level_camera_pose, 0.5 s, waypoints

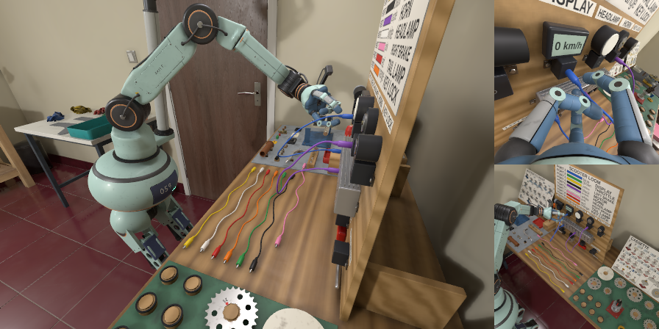R 250 183 608, 39 19 -90, -92 19 -35, 29, tips 0 28 102, 17 10 146, -17 9 146. Base. Camera 1305, -2 48 88, 100 4 0
R562546402539519410408519465029t500500500i500500500m500500500 B500500500

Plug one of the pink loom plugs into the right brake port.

R549545412538518409408520465028
